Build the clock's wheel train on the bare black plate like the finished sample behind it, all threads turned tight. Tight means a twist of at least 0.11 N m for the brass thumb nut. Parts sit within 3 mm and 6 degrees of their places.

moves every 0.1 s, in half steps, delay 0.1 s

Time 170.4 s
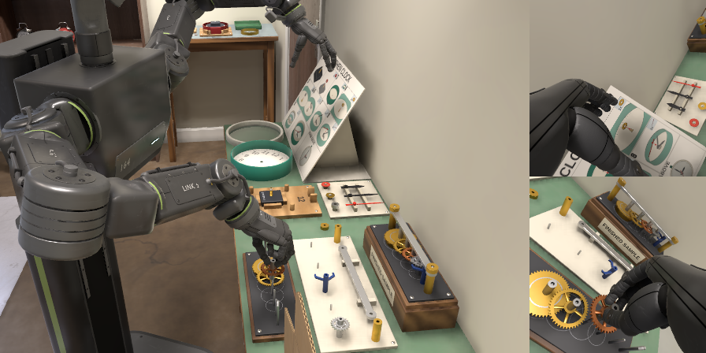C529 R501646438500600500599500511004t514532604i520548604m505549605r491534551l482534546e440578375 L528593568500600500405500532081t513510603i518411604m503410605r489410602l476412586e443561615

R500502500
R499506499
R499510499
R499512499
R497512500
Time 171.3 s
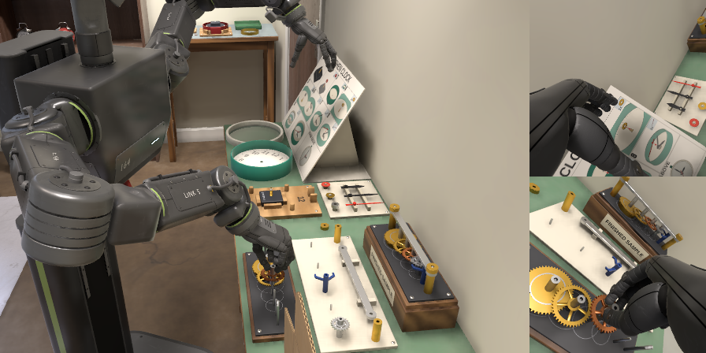C529 R501650438500600500599500511004t513532604i520548604m505549605r491534551l482534546e440580375 L528593568500600500405500532081t513510603i518411604m503410605r489410602l476412586e443561615

R496514499
R497514500
R497514500
R497514500
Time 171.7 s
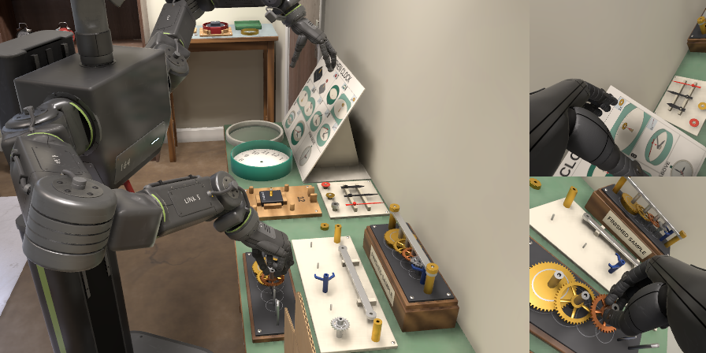C529 R501652438500600500599500511004t513532604i520548604m505549605r491534551l482534546e440581375 L528593568500600500405500532081t513510603i518411604m503410605r489410602l476412586e443561615

R499512499
R499512499
R499512499
R497514500
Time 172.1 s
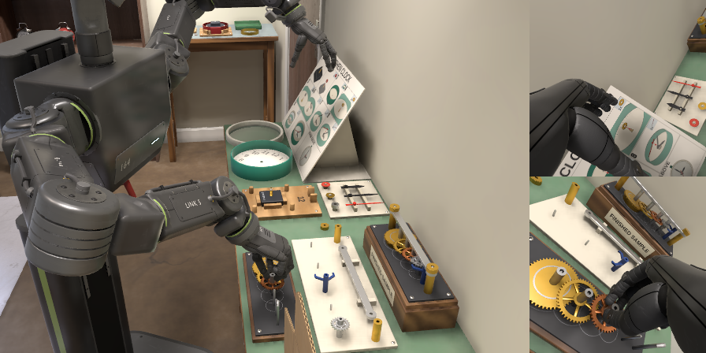C529 R501655438500600500599500511004t513532604i520548604m505549605r491534551l482534546e441583375 L528593568500600500405500532081t513510603i518411604m503410605r489410602l476412586e443561615

R497514500
hold
hold
hold
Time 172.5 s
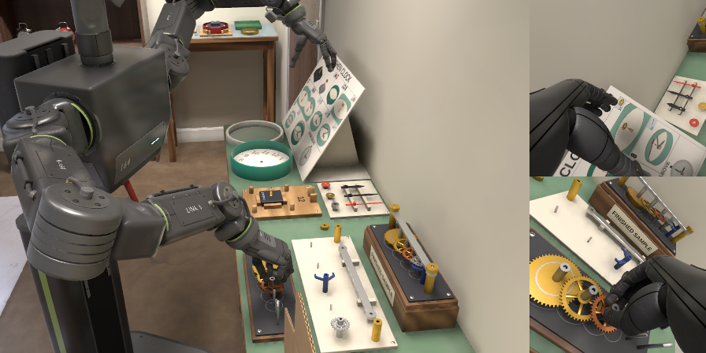C529 R501657438500600500599500511004t513532604i520548604m505549605r491534551l482534546e441585375 L528593568500600500405500532081t513510603i518411604m503410605r489410602l476412586e443561615

hold
Rt499502500m500499500
R499498499t501500500m500499500
Rt500499500i500501500m500501500
R499494499t500498500i500502500m500502500e501492501
R497478500t500497500i500503500m500503500e497482497
R499462499t500497500i500504500m500503500e493470496
R510456490t499496500i500504501m500503500r500500502l500500501
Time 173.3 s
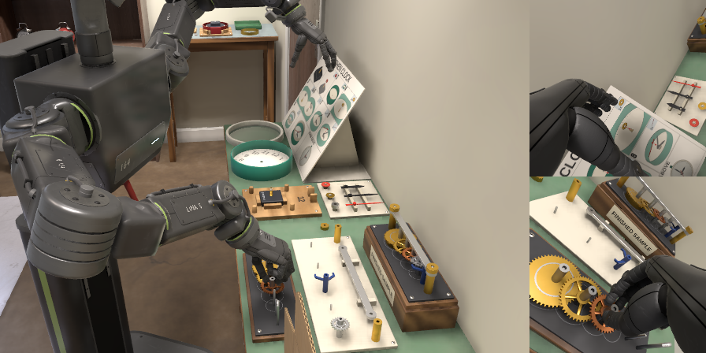C529 R501656438500600500599500511009t514529604i520550604m505551605r491534551l482534546e441584375 L528593568500600500405500532081t513510603i518411604m503410605r489410602l476412586e443560615

R523460478t499496500i500504501m500503500
R549472456r500500503l500500501
R571486438t500498500l500500501
R588496426l500500501e510490507
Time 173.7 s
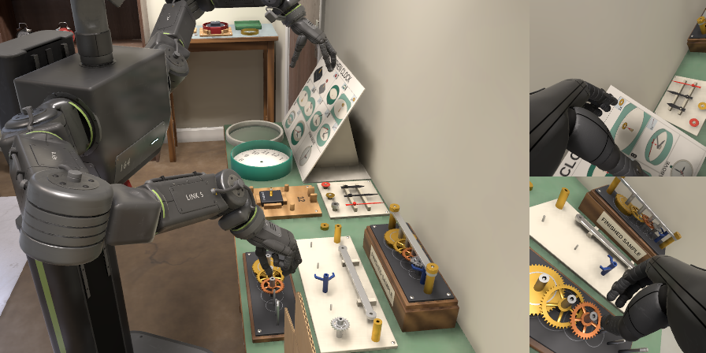C529 R505649435500600500599500511017t513525604i520554605m505555605r491534553l482534547e440579375 L528593568500600500405500532081t513510603i518411604m503410605r489410602l476412586e443561615

R593498420r500500502l500500501e519490512
R595500421l501500501e526492516
R590504423e528494517
R573516439l501500501
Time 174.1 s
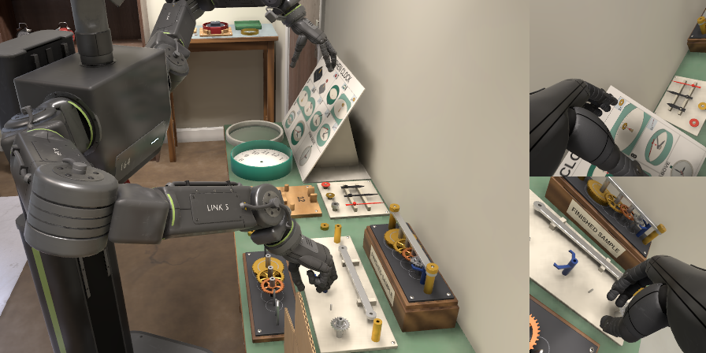C529 R520649422499600500599501511018t513524604i520555605m505555605r491534555l482534549e442577376 L528593568500600500405500532081t513510603i518411604m503410605r489410602l476412586e443560615

R549526456
R525526476
Rl500499501
hold
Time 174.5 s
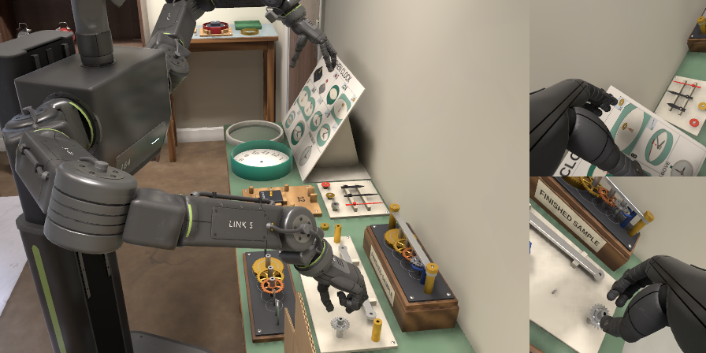C529 R530652414499600500599501511018t513524604i520555605m505555605r491534556l482533549e446579379 L528593568500600500405500532081t513510603i518411604m503410605r489410602l476412586e443561615

hold
hold
R497510500
R499520499t500502500i500497500m500498500
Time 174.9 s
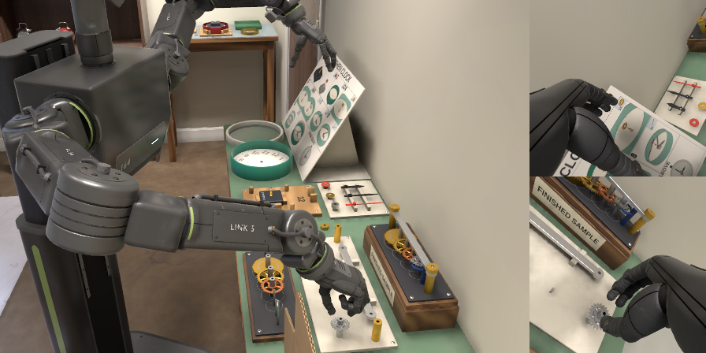C529 R531653414500600500599500511018t513524604i520555605m505555605r491534556l482533550e446579379 L528593568500600500405500532081t513510603i518411604m503410605r489410602l476412586e443561615

R499528499t500504500i500495500m500495500
R499526499i500495500
R497518500t500503500i500495500m500495500
Rt500503500i500497500
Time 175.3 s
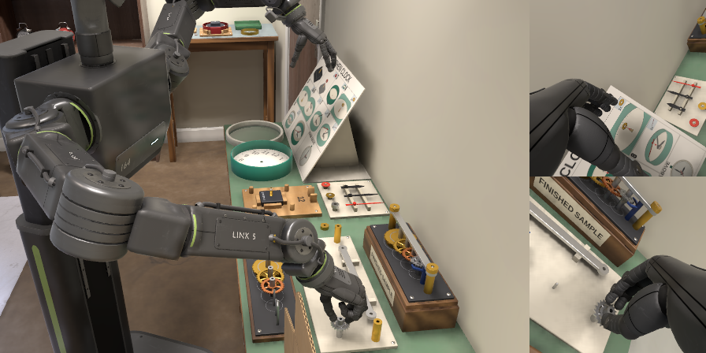C529 R531657414500600500599500511010t513527604i520550605m505551605r491534556l482533550e447581379 L528593568500600500405500532081t513510603i518411604m503410605r489410602l476412586e443561615

R497502500t500503500
Ri500498499m500498499r500500499l500500499
Rt500503499i500497499r500500497l501500498
Rm500497499
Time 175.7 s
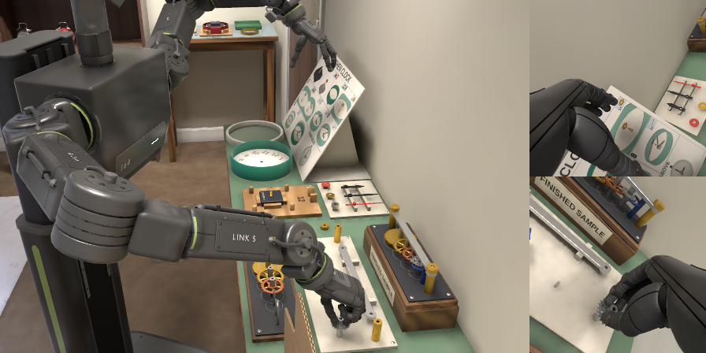C529 R531658414500600500599500511005t513530604i520547605m506548605r491534555l482533550e447582379 L528593568500600500405500532081t513510603i518411604m503410605r489410602l476412586e443561615

Rl501500498
Rr500500498
R497488500t500503499l500501499
R497468500r500501498l500501499
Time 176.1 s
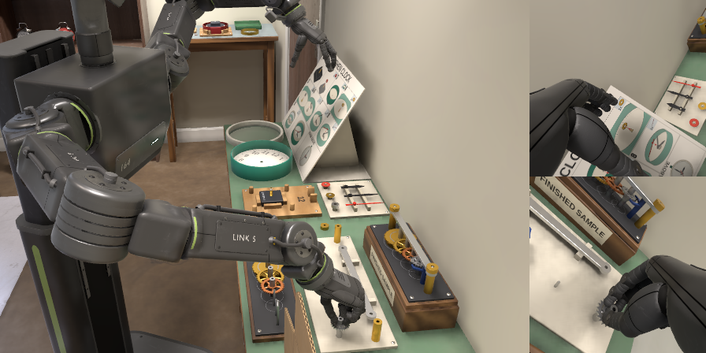C529 R531658414500600500599500511004t513530604i520545605m506548605r491534552l482533547e447582379 L528593568500600500405500532081t513510603i518411604m503410605r489410602l476412586e443561615

R496450499
R494440500500502500500
R479438511e480464492
R454440526e473466488
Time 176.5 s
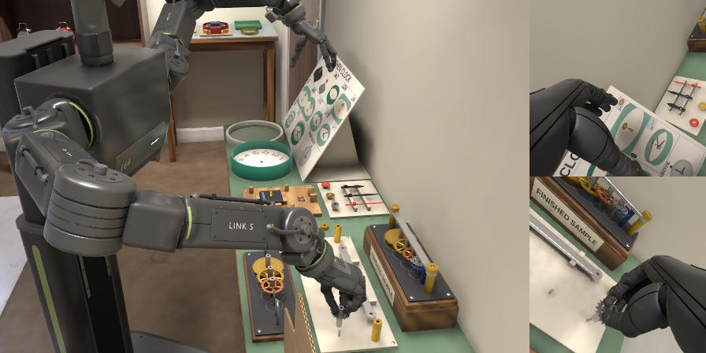C529 R530650414500600500599500510004t513530604i520545605m506548605r492535551l482534546e446579378 L528593568500600500405500532081t513510603i518411604m503410605r489410602l476412586e443561615

R429452541e460468482
R410472553
R400488558
R396496559
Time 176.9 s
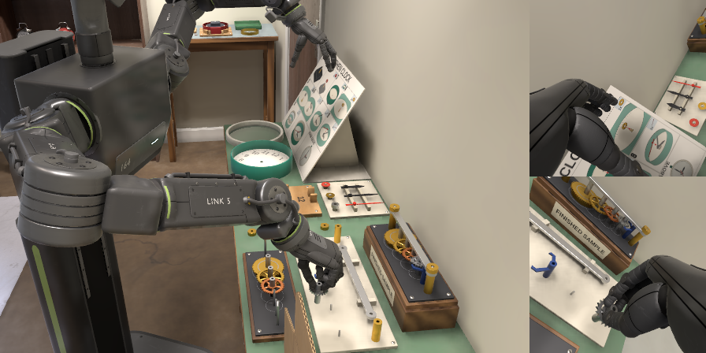C529 R519643421500600500600500510004t513530604i520545605m506548605r492535551l482534546e440574376 L528593568500600500405500532081t513510603i518411604m503410605r489410602l476412586e443561615

R406500555
R422506545
R446510532
R470514518e500504500
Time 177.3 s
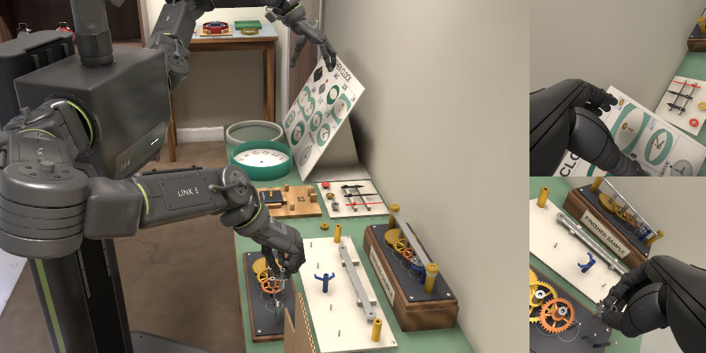C529 R505644430500600500600500510004t513530604i520545605m506548605r492535551l482534546e434575373 L528592568500600500405500532081t513510603i518411604m503410605r489410602l476412586e443561615

R486512506
R494508500
R497502500
hold
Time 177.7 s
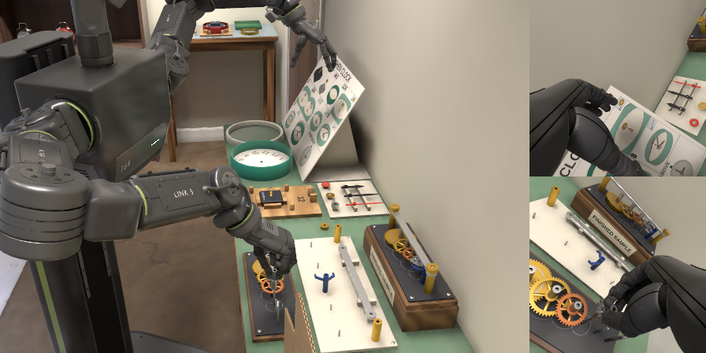C529 R502645431500600500599500510004t513530604i520545605m506548605r492535551l482534546e434576373 L528593568500600500405500532081t513510603i518411604m503410605r489410602l476412586e443561615

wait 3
R500502500
hold
R500506500
R499510499
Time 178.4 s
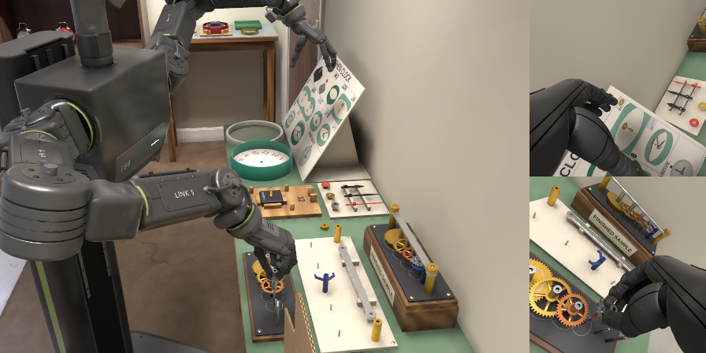C529 R502646431500600500599500510004t513530604i520545605m506548605r492535551l482534546e435576373 L528593568500600500405500532081t513510603i518411604m503410605r489410602l476412586e443561615

R499514499
R499514499t499502500
R497514500
R496512499
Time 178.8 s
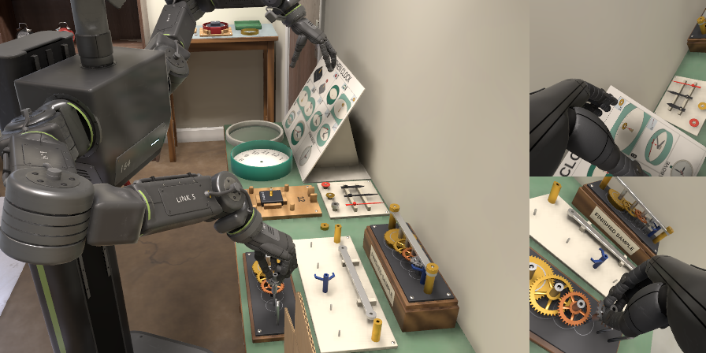C529 R503648431500600500599500510004t513530604i520545605m506548605r492535551l482534546e435578373 L528593568500600500405500532081t513510603i518411604m503410605r489410602l476412586e443561615

R496514499
R496514499
R497514500
R497512500
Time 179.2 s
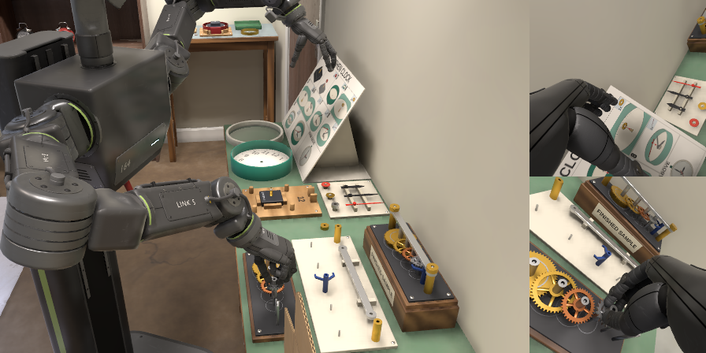C529 R502651431500600500599500510004t513530604i520545605m506548605r492535551l482534546e435579373 L528593568500600500405500532081t513510603i518411604m503410605r489410602l476412586e443561615

R497514500
R497514500
R497514500
R499512499
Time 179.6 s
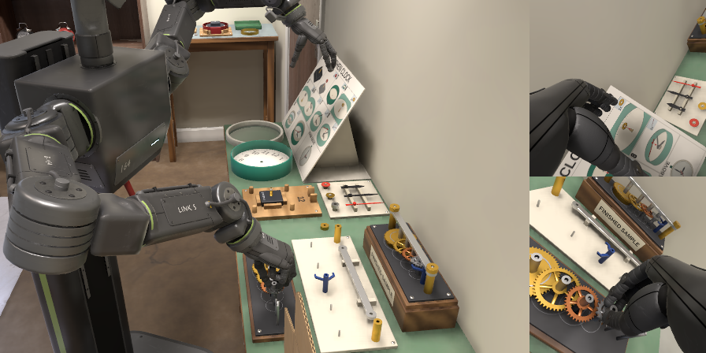C529 R502653431500600500599500510004t513530604i520545605m506548605r492535551l482534546e436581373 L528593568500600500405500532081t513510603i518411604m503410605r489410602l476412586e443561615

R499514499
R499514499
R497512500
R497508500
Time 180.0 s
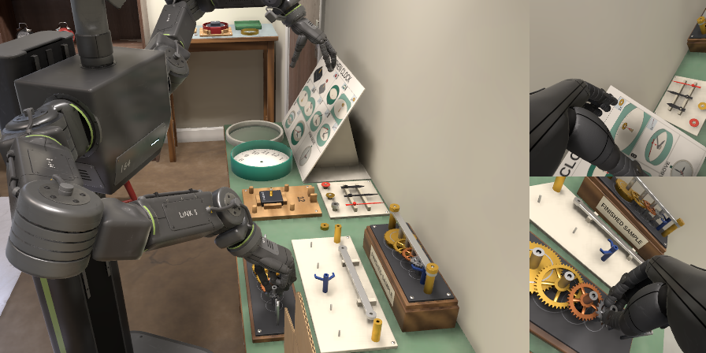C529 R502656431500600500599500510004t513530604i520545605m506548605r492535551l482534546e437582373 L528593568500600500405500532081t513510603i518411604m503410605r489410602l476412586e443561615

Rt500504499i499498500
hold
hold
hold
R499500499t500502500i500499500m500499500
